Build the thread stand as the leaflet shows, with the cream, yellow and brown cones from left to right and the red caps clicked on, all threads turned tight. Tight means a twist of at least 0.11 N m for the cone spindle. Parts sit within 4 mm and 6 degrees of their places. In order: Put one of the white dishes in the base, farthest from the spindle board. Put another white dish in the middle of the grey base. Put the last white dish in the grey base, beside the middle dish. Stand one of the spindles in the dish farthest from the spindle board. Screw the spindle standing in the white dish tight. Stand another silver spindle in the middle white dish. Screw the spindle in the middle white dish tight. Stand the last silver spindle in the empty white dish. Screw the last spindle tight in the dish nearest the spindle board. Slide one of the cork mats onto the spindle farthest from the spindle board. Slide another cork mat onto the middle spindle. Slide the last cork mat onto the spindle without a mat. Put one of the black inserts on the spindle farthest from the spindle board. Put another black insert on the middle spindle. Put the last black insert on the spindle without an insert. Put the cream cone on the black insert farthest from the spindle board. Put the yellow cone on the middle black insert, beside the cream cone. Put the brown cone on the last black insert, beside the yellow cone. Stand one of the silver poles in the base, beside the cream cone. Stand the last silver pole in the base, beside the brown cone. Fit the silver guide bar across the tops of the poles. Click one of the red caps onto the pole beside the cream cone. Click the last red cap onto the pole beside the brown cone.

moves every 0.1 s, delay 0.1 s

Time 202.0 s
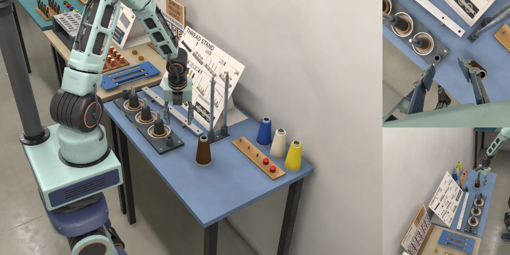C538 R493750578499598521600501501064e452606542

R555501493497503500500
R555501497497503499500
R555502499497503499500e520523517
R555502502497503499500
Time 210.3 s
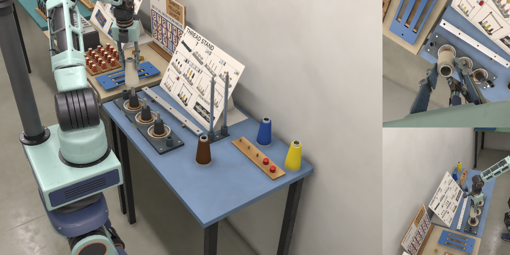C538 R441733647502600508599499488043e409626568

R500510500500500501500
R500519499
R500527500
R500535500
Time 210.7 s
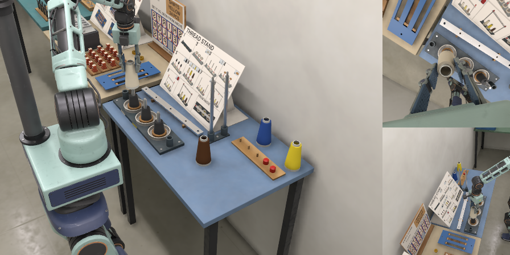C538 R441737647501600508599500488043e410628569

R500540500
R500537500e498519512
R500531499
R500522499
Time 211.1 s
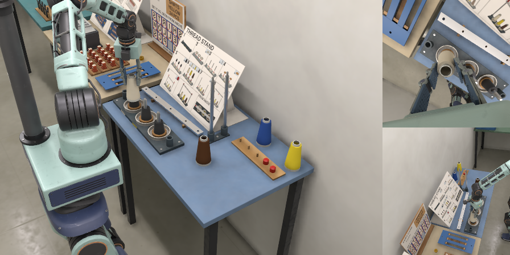C538 R441753647501600508599500488043e410636575

R501513500501501500517
R500505500
R500501500500500500500
hold
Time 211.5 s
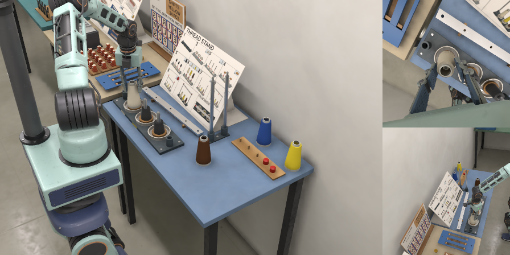C538 R442760647501600508599500487052e410639577

R500500500
hold
hold
R500491500
R500480499500500500504
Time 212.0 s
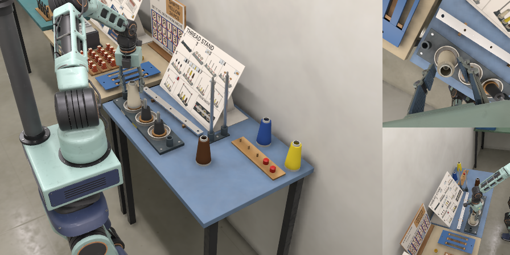C538 R441760647501600508599500488060e410639577

R501466495
R502458489500501500500
R506457479
R510463469500501499500e498467473
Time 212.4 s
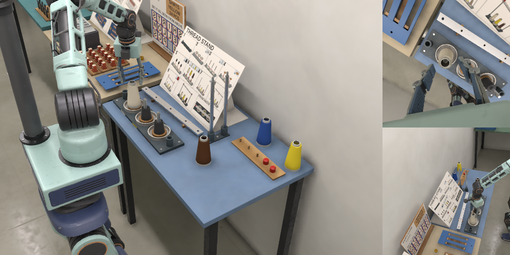C538 R442749646501600508599500487064e410630571

R516474461e500469472
R521484457500501500500e506472474
R527492456
R531497457500501500500
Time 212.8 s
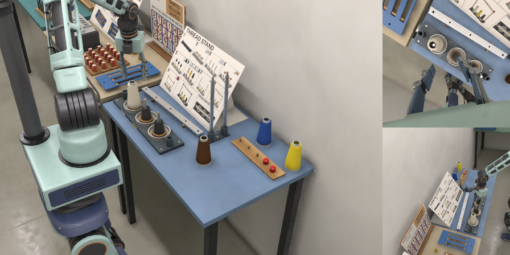C538 R448734629502599510599500486064e411616559

R535500461500502500500
R539502464
R543504467499502499500e520495495
R545505470e520498498
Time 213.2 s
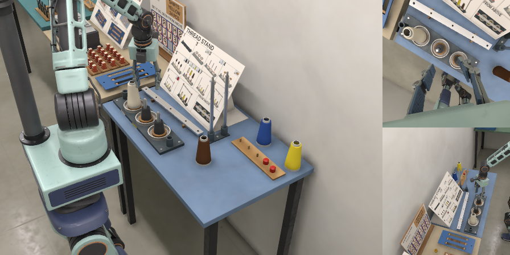C538 R463734612501599511599500484064e420608551

R545505473500501500500e523500501
R548505475501502500500
R548505477
R548506478500502499500
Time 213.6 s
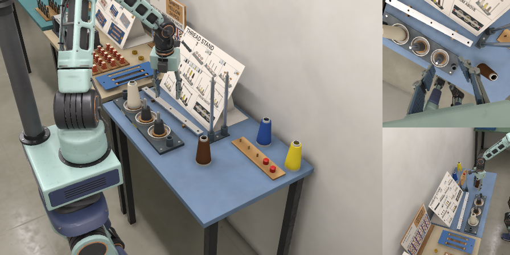C538 R481736601502599511598500482064e431608551

R548506480
R549506481501502499500
R550506481e530512504
R550506481501502499500
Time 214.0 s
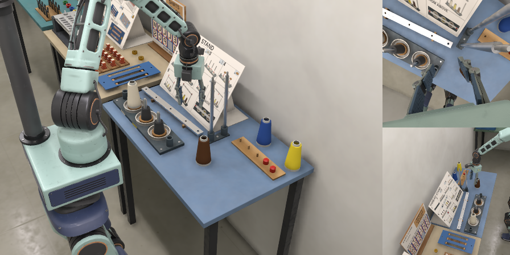C538 R504739591502599512598500479064e444611553

R550506482
R550506482
R550506483501502499500
R550507484
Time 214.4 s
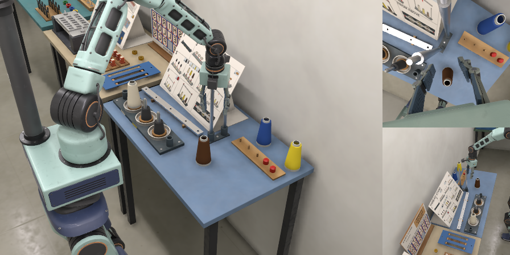C538 R526741583503599513597500477064e459618554

R550506483501502499500e533521499
R550506483e533523498
R550507483501501499500e534524494
R549507483e534525491
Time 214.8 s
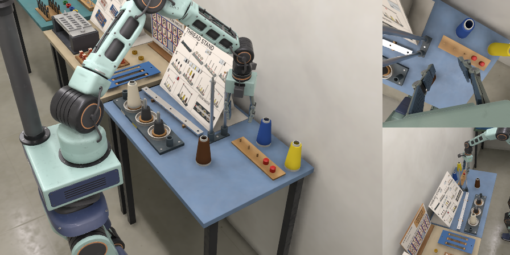C538 R548744576503599513597500475064e473627553

R551507482501502499500e535528489
R550506482e534530487
R549506482501501499500e534532484
R549506482502501499500e534535480
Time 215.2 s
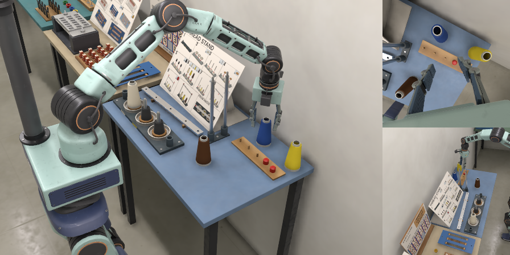C538 R570747569503599514596500473064e489640549

R547507481
R542506482501501499500
R531504486
R519502492
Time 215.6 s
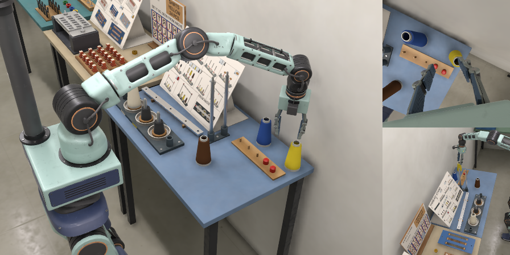C538 R590750561503599515596501472064e504657539

R509500497
hold
hold
R500500501
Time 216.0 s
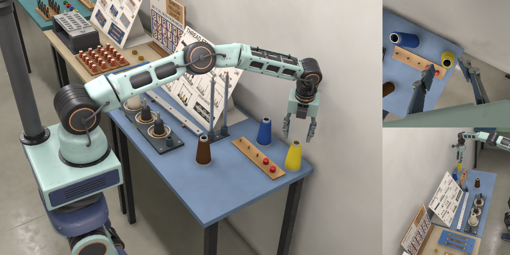C538 R595750559504599516596500472064e507662535

hold
hold
R501507500
R501514499500501500500
R501522499
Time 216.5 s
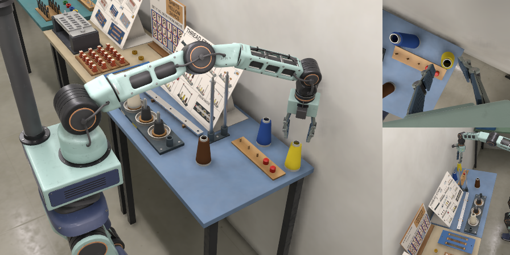C538 R595751559505599516596500472064e507663535

R500526499
R500526499
R501521500
R500515500
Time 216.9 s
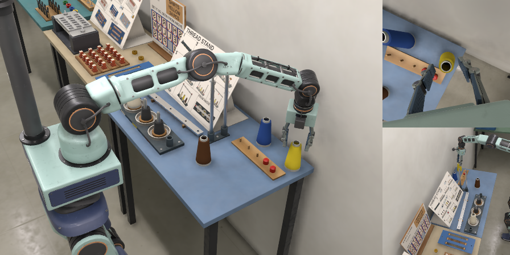C538 R595762559504599516596500471064e509669535

R500510500
hold
R500501500
R500500500500500500473
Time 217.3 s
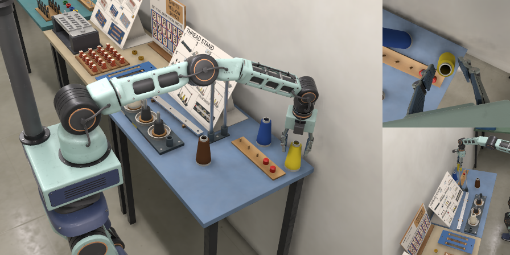C538 R595766559504599516596500471064e509672534

hold
hold
hold
hold
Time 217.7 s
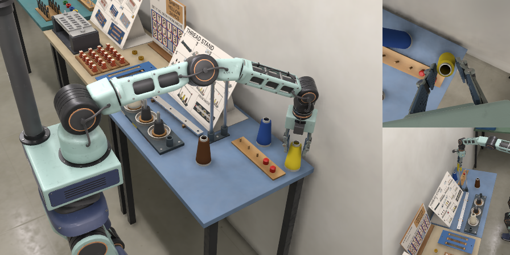C538 R595766559504599516596500471045e509672534

hold
hold
R500500500500500500490
hold
hold
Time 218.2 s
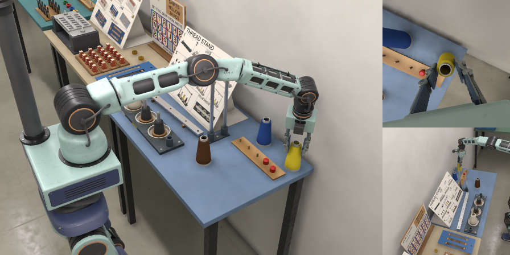C538 R595766559504599516596500471044e509672534

hold
hold
R500493500
R497487501
R487482505
